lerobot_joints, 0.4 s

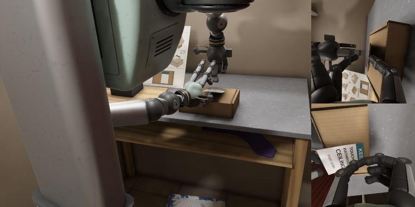R joints 84 -12 -116 34 -68 15 130, 644 26 112, 4 2 -100, 98 19 4, 1, tips 0 -3 142, 23 10 111, 0 16 112, -23 10 109. L joints -16 -2 -31 99 22 -1 -6, 542 11 116, 98 -16 -16, -16 -2 -99, 25, tips 0 24 145, 23 -103 129, 0 -19 147, -23 -102 130. Torso joints 838. Base. Camera -403 -446 594, 71 54 -45, 56 -82 -9
{"right_j1.pos": 83.7, "right_j2.pos": -12.0, "right_j3.pos": -116.0, "right_j4.pos": 34.3, "right_j5.pos": -67.7, "right_j6.pos": 15.2, "right_j7.pos": 130.4, "right_grip.pos": 1, "right_thumb_x.pos": 0.0, "right_thumb_y.pos": -2.7, "right_thumb_z.pos": 141.5, "right_index_x.pos": 23.0, "right_index_y.pos": 10.0, "right_index_z.pos": 110.8, "right_middle_x.pos": 0.0, "right_middle_y.pos": 16.1, "right_middle_z.pos": 111.5, "right_ring_x.pos": -23.0, "right_ring_y.pos": 10.4, "right_ring_z.pos": 108.7, "left_j1.pos": -16.4, "left_j2.pos": -2.5, "left_j3.pos": -31.1, "left_j4.pos": 99.0, "left_j5.pos": 21.5, "left_j6.pos": -1.5, "left_j7.pos": -5.7, "left_grip.pos": 20, "left_thumb_x.pos": 0.0, "left_thumb_y.pos": 23.6, "left_thumb_z.pos": 145.4, "left_index_x.pos": 23.0, "left_index_y.pos": -102.6, "left_index_z.pos": 129.1, "left_middle_x.pos": 0.0, "left_middle_y.pos": -19.1, "left_middle_z.pos": 146.7, "left_ring_x.pos": -23.0, "left_ring_y.pos": -102.3, "left_ring_z.pos": 129.6, "t1.pos": 837.8, "forward.pos": 0.0, "left.pos": 0.0, "turn_left.pos": 0.0}

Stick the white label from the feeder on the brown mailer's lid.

{"right_j1.pos": 81.6, "right_j2.pos": -12.7, "right_j3.pos": -116.8, "right_j4.pos": 32.6, "right_j5.pos": -66.4, "right_j6.pos": 14.8, "right_j7.pos": 129.9, "right_grip.pos": 0, "right_thumb_x.pos": 0.0, "right_thumb_y.pos": -2.9, "right_thumb_z.pos": 143.9, "right_index_x.pos": 23.0, "right_index_y.pos": 10.8, "right_index_z.pos": 108.0, "right_middle_x.pos": 0.0, "right_middle_y.pos": 12.9, "right_middle_z.pos": 108.9, "right_ring_x.pos": -23.0, "right_ring_y.pos": 10.9, "right_ring_z.pos": 108.7, "left_j1.pos": -15.3, "left_j2.pos": -2.5, "left_j3.pos": -30.6, "left_j4.pos": 98.7, "left_j5.pos": 21.1, "left_j6.pos": -2.3, "left_j7.pos": -5.4, "left_grip.pos": 20, "left_thumb_x.pos": 0.0, "left_thumb_y.pos": 23.5, "left_thumb_z.pos": 145.5, "left_index_x.pos": 23.0, "left_index_y.pos": -102.6, "left_index_z.pos": 129.0, "left_middle_x.pos": 0.0, "left_middle_y.pos": -19.1, "left_middle_z.pos": 146.8, "left_ring_x.pos": -23.0, "left_ring_y.pos": -101.6, "left_ring_z.pos": 129.7, "t1.pos": 837.8, "forward.pos": 0.0, "left.pos": 0.0, "turn_left.pos": 0.0}
